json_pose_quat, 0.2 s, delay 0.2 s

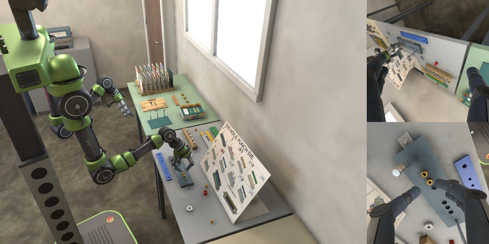R 512 -281 886, 2 1 -100, -74 67 -1, 32, tips 0 -21 146, 12 19 145, -12 37 147. L 430 174 1020, 20 -70 -68, 45 69 -57, 126, tips 0 75 145, 12 -74 147, -12 -74 147. Base. Camera -64 -1184 1935, 45 69 -57, 83 -56 -2
{"right": {"position": [0.512, -0.281, 0.886], "rotation": [0.013, -0.405, 0.914, -0.001], "gripper": 0.032, "thumb": [0.000, -0.021, 0.146], "index": [0.012, 0.019, 0.145], "middle": [-0.012, 0.037, 0.147]}, "left": {"position": [0.430, 0.174, 1.020], "rotation": [0.183, 0.176, 0.900, -0.355], "gripper": 0.126, "thumb": [0.000, 0.075, 0.145], "index": [0.012, -0.074, 0.147], "middle": [-0.012, -0.074, 0.147]}, "base": [0.000, 0.000, 0.000]}

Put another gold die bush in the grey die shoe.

{"right": {"position": [0.503, -0.341, 0.952], "rotation": [0.009, -0.367, 0.930, 0.001], "gripper": 0.040, "thumb": [0.000, -0.028, 0.145], "index": [0.012, 0.026, 0.146], "middle": [-0.012, 0.031, 0.147]}, "left": {"position": [0.429, 0.174, 1.020]}}
